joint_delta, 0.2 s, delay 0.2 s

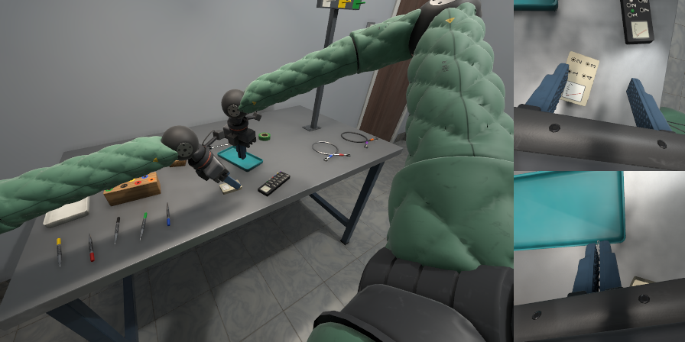R joints -41 126 32 117 -83 67 122, 699 -396 67, 12 -14 -98, -95 -32 -7, 4. L joints 83 14 -84 109 -95 59 1, 600 -290 61, -5 -61 -79, -100 6 1, 69. Torso joints 466. Camera 133 -55 462, 66 -48 -58, -59 -81 0

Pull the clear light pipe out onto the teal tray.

R489518478489404500395496 L551424462525420577758500
